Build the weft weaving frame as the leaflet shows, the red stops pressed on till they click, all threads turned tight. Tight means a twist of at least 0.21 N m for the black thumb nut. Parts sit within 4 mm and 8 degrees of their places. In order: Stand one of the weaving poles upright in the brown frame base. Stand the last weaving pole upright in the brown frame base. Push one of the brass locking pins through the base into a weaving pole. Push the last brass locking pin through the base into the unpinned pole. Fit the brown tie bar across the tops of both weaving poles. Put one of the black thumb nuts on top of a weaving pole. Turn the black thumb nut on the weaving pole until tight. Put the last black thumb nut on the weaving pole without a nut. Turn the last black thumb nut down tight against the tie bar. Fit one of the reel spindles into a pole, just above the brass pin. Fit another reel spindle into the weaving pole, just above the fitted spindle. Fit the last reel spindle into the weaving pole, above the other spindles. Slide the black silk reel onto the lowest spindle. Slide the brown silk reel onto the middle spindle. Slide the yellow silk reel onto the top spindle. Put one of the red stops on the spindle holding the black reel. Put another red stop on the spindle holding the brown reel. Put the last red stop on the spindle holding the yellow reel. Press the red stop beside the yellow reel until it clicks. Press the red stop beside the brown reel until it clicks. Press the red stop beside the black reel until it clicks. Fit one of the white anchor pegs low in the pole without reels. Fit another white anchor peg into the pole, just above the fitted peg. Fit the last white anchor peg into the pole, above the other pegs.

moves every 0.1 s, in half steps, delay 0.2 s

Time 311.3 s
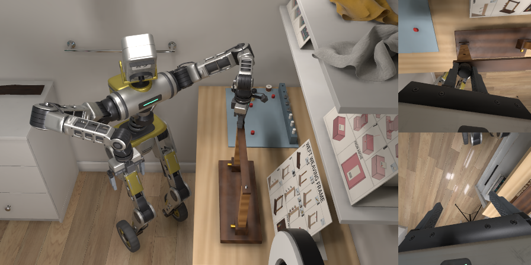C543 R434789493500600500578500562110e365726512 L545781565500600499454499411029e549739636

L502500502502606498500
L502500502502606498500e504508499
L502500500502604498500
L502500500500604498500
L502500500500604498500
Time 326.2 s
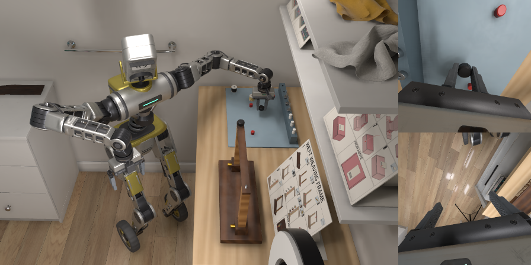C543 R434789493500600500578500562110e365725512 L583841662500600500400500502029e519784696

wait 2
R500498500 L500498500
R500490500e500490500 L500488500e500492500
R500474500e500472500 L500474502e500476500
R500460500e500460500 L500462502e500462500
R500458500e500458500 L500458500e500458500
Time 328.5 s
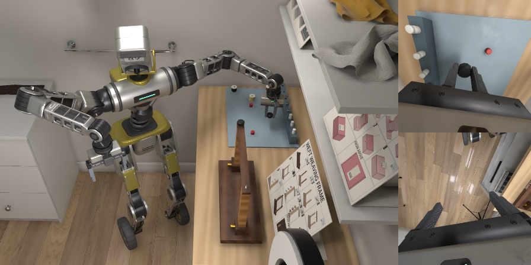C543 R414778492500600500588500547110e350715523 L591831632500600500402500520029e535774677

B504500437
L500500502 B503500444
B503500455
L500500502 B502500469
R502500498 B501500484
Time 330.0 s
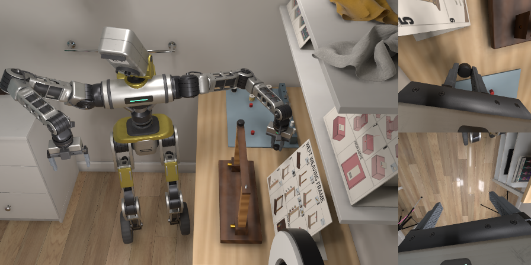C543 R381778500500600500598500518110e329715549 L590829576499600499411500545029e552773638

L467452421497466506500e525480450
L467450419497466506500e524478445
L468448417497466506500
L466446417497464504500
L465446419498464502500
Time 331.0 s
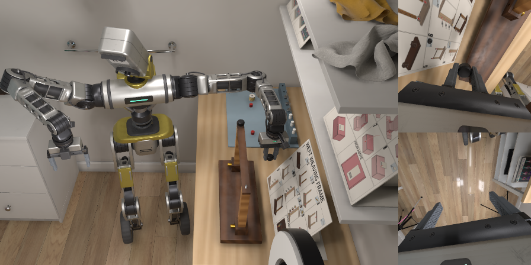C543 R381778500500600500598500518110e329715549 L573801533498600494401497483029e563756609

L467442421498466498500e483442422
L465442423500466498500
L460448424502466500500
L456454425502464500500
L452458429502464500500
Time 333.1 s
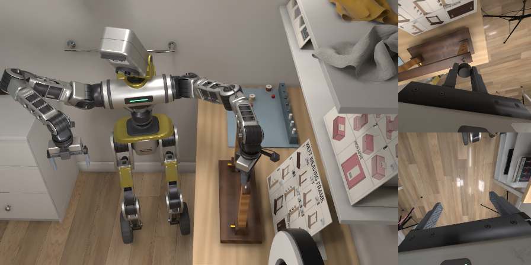C543 R381778500500600500598500518110e329715549 L543770480500600501449500414029e532732548

L500504500
L502510500
L504516501
L504520503
L502520502498502498500
L504518501
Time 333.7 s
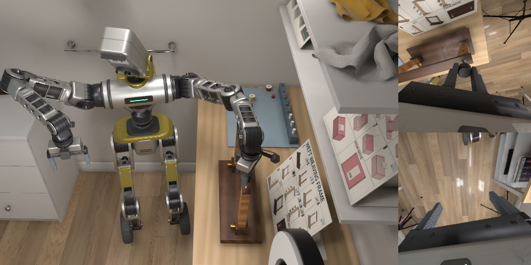C543 R381778500500600500598500518110e329715549 L544773480500600501449501414029e534733549

L502512500
L500508500
hold
hold
hold
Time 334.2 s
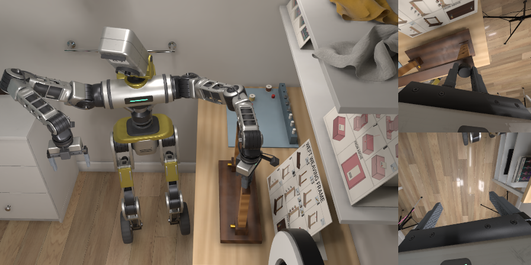C543 R381778500500600500598500518110e329715549 L544776480501600500448500414029e536734550

hold
L502502500
L502504500
L500506500
L500506500
L500506500
L500506500
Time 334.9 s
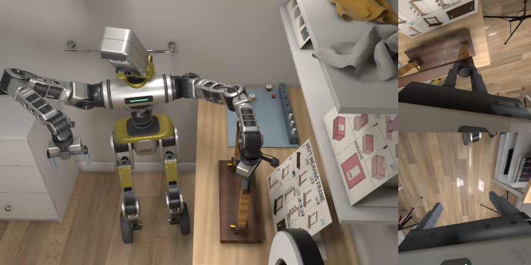C543 R381778500500600500598500518110e329715549 L544777480501600500448501414029e536734551

L500508500
L500508500
L500508500
hold
hold
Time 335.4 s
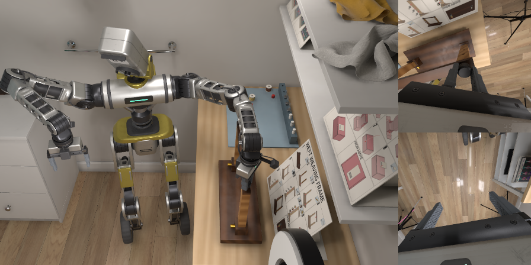C543 R381778500500600500598500518110e329715549 L544779480500600500448500414029e537735551

L500504500500542500500
L500504500502584500500
L502504500502598500500
L500504500502600500500
L500504500502600500500
L502504500502600500500
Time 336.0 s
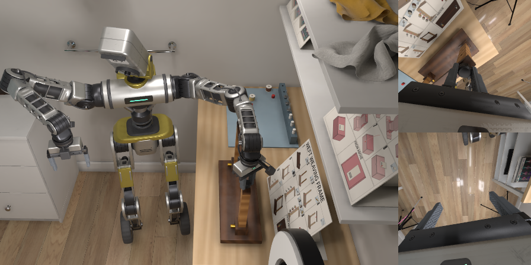C543 R381778500500600500598500518110e329715549 L544779480500600500410500457029e537736551

L502504500502600500500e498498502
L502504500502600500500
L502504500502600498500
L502504502502598498500
L502504502502598498500
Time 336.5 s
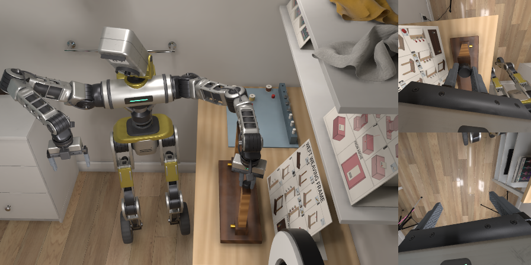C543 R381778500500600500598500518110e329715549 L544779480500600500413500549029e537736551

L502504500502600498500
L502504500502600500500
L502504500502600500500
L502504500502600498500
L502504500502598498500
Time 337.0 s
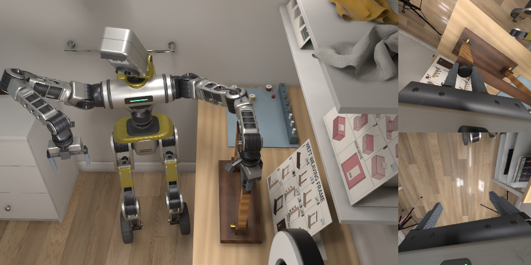C543 R381778500500600500598500518110e329715549 L544780480500600500478500598029e537737551

L502504500502598500500
L502504500502600498500
L502504500502600498500
L502504500502592498500
L502504500502558498500
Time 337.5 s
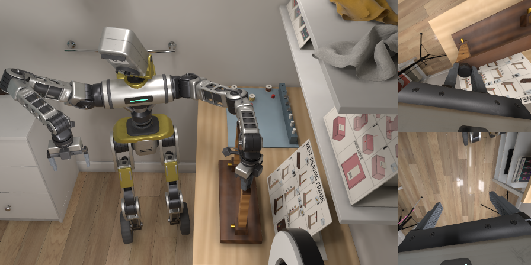C543 R381778500500600500598500518110e329715549 L544780480500600500573500568029e538739550

hold
hold
hold
L502504500500456498511e498490498
L502504500500412498500
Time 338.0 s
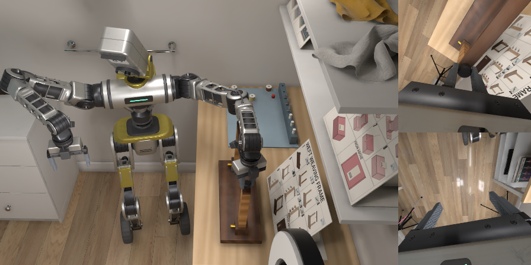C543 R381778500500600500598500518110e329715549 L544780480500600500592500539029e538739550

L500502500500396498500
L500500500500396500500
L500500500500396500500
L500500500500396500500
L500500500500396500500
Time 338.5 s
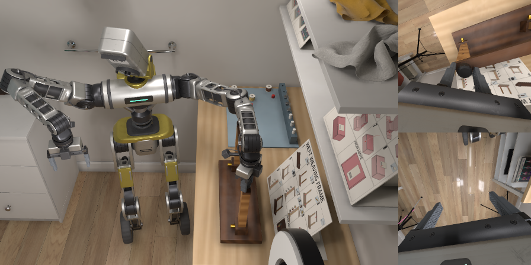C543 R381778500500600500598500518110e329715549 L544780480501600500534499594040e538738550

L500500500498394500500
L500500500498394500500
L500500500500396500500
L500500500500396500500
L500500500500396500500e496488501
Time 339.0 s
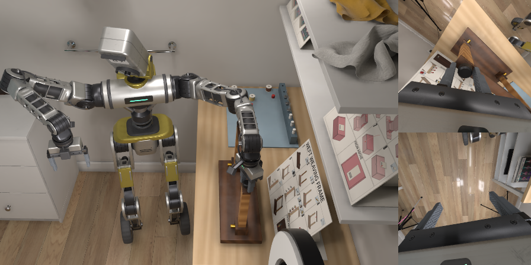C543 R381778500500600500598500518110e329715549 L544780480500600500439500579040e537737550

L500500500500396500500
L500498500498396500500
L500500500498396498500
L500500500500396500500
L498500500500396500500
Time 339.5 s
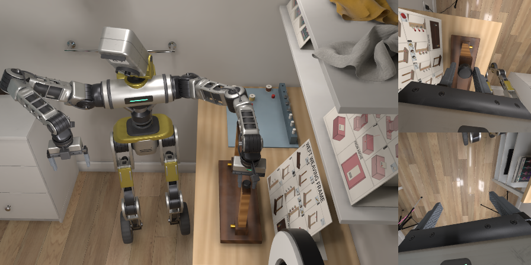C543 R381778500500600500598500518110e329715549 L544780480500600500400500492040e537736551

L500500500500396500500
L500500500500396500500
L500500500500396500500
L500500500498396498500
L500500500498396498500
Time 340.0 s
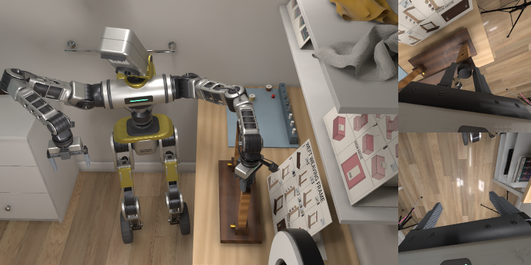C543 R381778500500600500598500518110e329715549 L544780480500600500444500417040e537735551

L500500500500396500500
L500500500500396502500
L500500500500396500500
L500500500500394500500e494488501
L500500500500394500500
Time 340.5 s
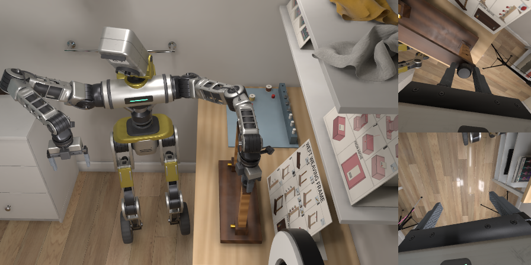C543 R381778500500600500598500518110e329715549 L544780480500600500539500408040e537734551

L500498500500404500500
L500500500500440500500
hold
hold
hold
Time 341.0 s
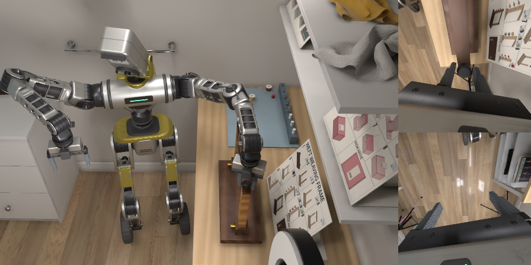C543 R381778500500600500598500518110e329715549 L544780480500600500595500470040e536732551

L500500500500544500460
L500500500500588500500
L500502500500604500500
L500502500500600500500
L502502500500574500500
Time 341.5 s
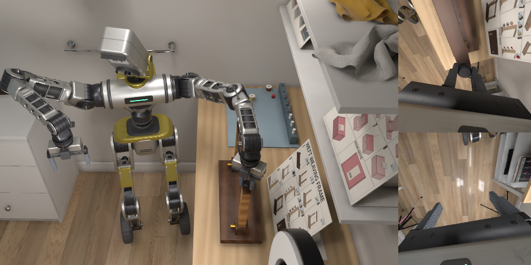C543 R381778500500600500598500518110e329715549 L544780480500600500575500434029e536733551

L502502500500548500500
L500502500502538500500
L500502500502536498500
L500502500500534498500
L500502500500538500500
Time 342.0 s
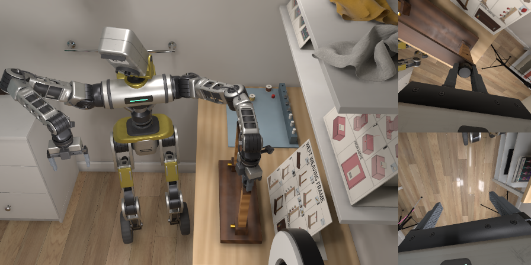C543 R381778500500600500598500518110e329715549 L544780480500600500526500403029e537734551

L502502500502564500500
L502502500502586500500
L500502500502572500500
L500502500502548498500
L500502500502536498500
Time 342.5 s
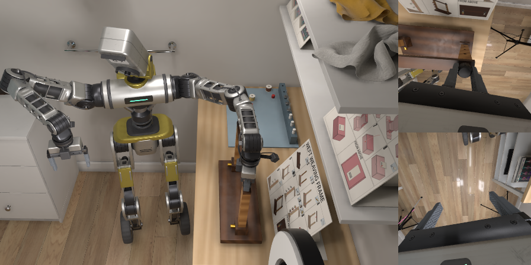C543 R381778500500600500598500518110e329715549 L544780480500600500469500405029e537735551

L500502500502534500500
L502502500502534500500
L500502500500534498500
L500502500500534498500
L502502500502534500500
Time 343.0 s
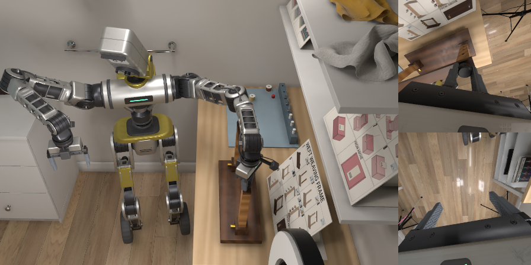C543 R381778500500600500598500518110e329715549 L544780480500600500438500421029e537736551

L502502500502534500500
L500502500500534498500
L500502500500534498500
L502502500502540498500
L502502498502564498500e494498497
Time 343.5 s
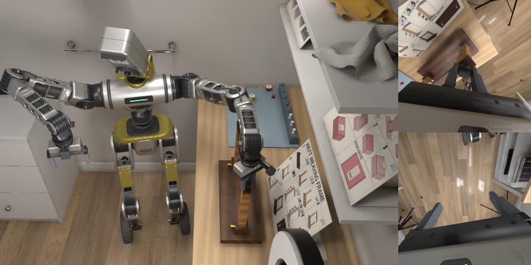C543 R381778500500600500598500518110e329715549 L544780480500600500418500443029e538736551

L502502500500590498500
L500502500500602500500
L502502498502604500500
L500502498500604498500
L500502500500604498500
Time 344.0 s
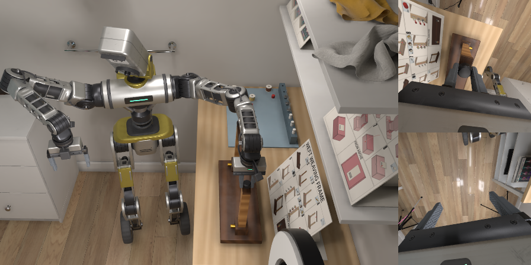C543 R381778500500600500598500518110e329715549 L544780480500600500402500518029e537737551

L502502500500604500500
L502502498502600500500
L500502498502576500500
L500502500500548500500
L500502500500536500500
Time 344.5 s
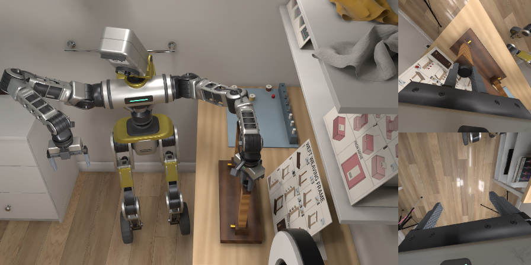C543 R381778500500600500598500518110e329715549 L544780480500600501457500590029e538738550

L500502500500534500500
L500502500500534500500
L500502500502540500500
L500502500502564500500e496496499
L500502500502586500500
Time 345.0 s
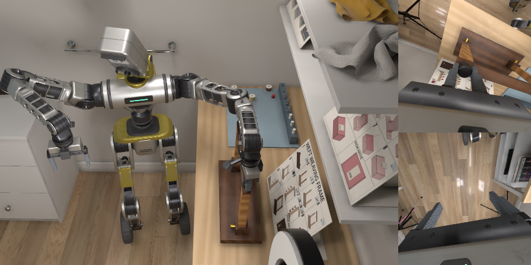C543 R381778500500600500598500518110e329715549 L544780480500600500492500600029e538738551

L500502500502572500500
L500502500502548498500
L500502500502536498500
L502502502502534500500
L502502502502534500500
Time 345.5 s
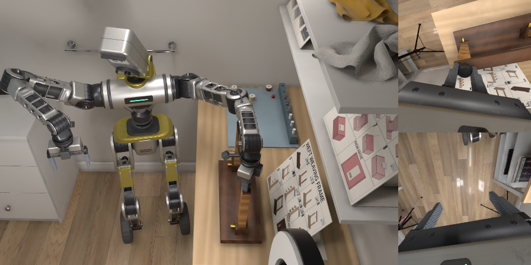C543 R381778500500600500598500518110e329715549 L544780480501600500546500589029e538738551

L502502500502540498500
L500502500502564498500
L500502500502582498500
L502502500500558498500
hold
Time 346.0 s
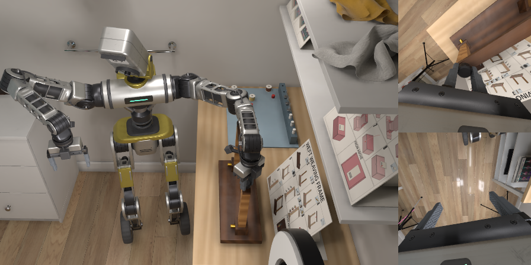C543 R381778500500600500598500518110e329715549 L544780480500600500584500554029e538739550

hold
L502502500502500498500
hold
hold
L500502500500456498512
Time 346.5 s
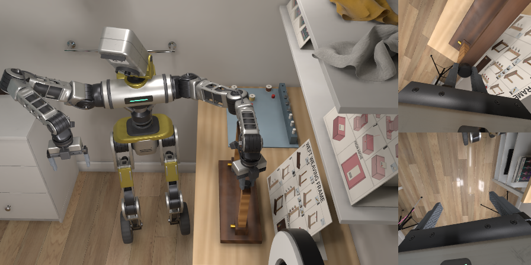C543 R381778500500600500598500518110e329715549 L544780480500600500592500539029e538739550

L500502500500412498500
L500502500500396498500
L500498500500396500500
L500498500498396500500e500490502
L500500500498396500500
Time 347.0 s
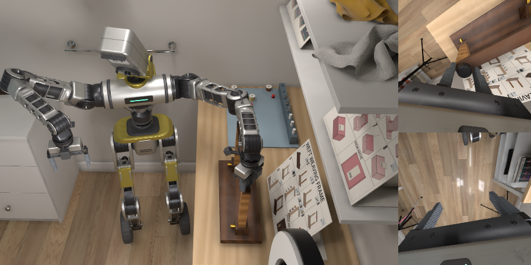C543 R381778500500600500598500518110e329715549 L544781480501600501552499586041e538739550

L500500500500396500500
L500500500500396500500
L500500500500396500500
L500500500500396500500
L500500500500396500500
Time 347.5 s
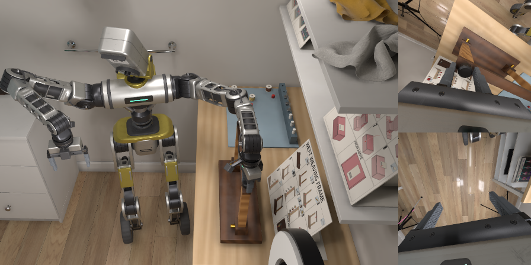C543 R381778500500600500598500518110e329715549 L544781480501600501456500590041e538738550

L500500500498396498500
L500500500498394498500
L500500500500394500500e496492501
L500500500500396500500
L498498500498396500500
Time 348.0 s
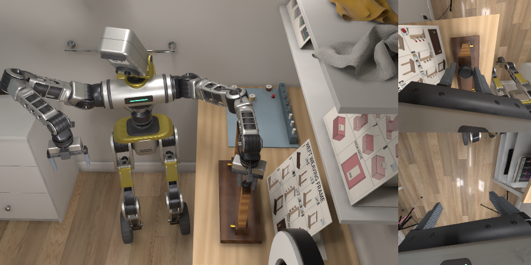C543 R381778500500600500598500518110e329715549 L544781480501600501401501511041e537737551

L498500500498396500500
L500500500500396500500
L500500500500396500500
L500500500500396500500
L502500500500396500500
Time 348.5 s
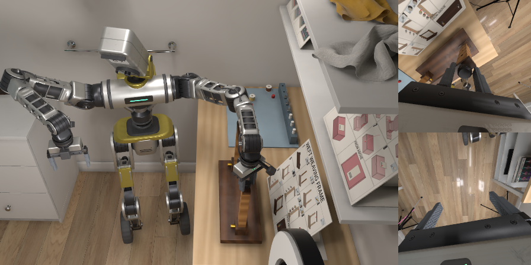C543 R381778500500600500598500518110e329715549 L544780480500600500436500423041e537736551

L500500500498396500500
L498500500498396498500e498488502
L500500500500396500500
L500500500500396500500
L502500500500396500500
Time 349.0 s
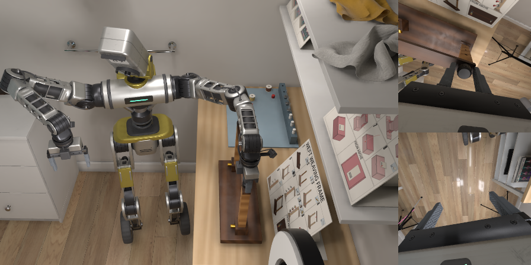C543 R381778500500600500598500518110e329715549 L544781480501600500530500405041e537734551

L500500500500396500500
L500498500500402500500
L500500500500440500500
L500500500500480500500
hold
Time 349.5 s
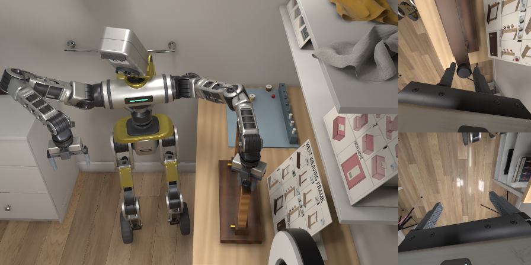C543 R381778500500600500598500518110e329715549 L544780480501600501594500467041e536733551

hold
L500500500500544500460
L500500500500588500500
L502502500500604500500
L500502500500604500500
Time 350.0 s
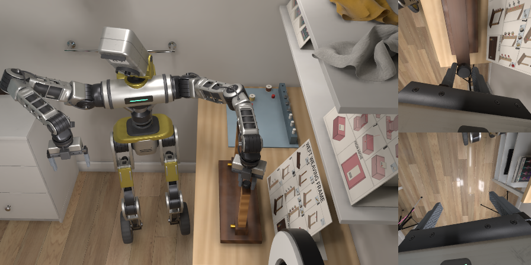C543 R381778500500600500598500518110e329715549 L544780480501600500586500450029e536734551

L500502500502604500500
L500502500502604500500e498500500
L500502500502606500500
L500502500502606500500
L500502500502604498500
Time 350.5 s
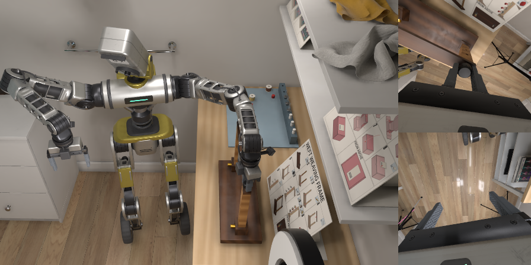C543 R381778500500600500598500518110e329715549 L544780480500600500515500401029e537734551

L500502500502604498500
L502502500502604500500
L502502500502604500500
L500502500502604498500
L500502500502604498500
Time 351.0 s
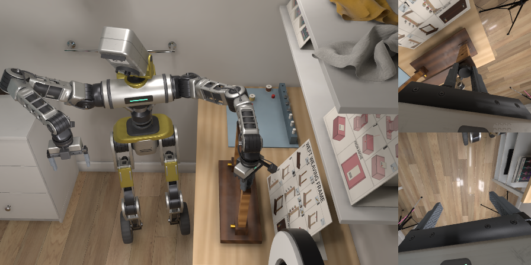C543 R381778500500600500598500518110e329715549 L544780480500600500419500442029e538736551

L502502500502604500500
L502502498502604500500
L500502498500606498500
L500502500500606498500e500496502
L500502500500604500500
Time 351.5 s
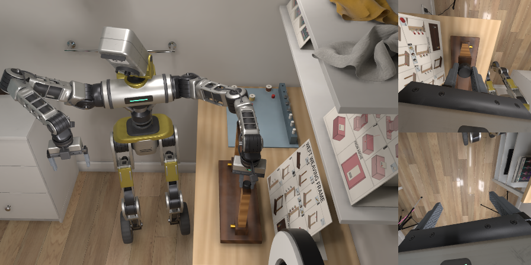C543 R381778500500600500598500518110e329715549 L544781480500600500407500537029e538738551

L502502500502604500500
L502502498502604500500
L500502500500604500500
L500502500500606498500
L500502500502606498500
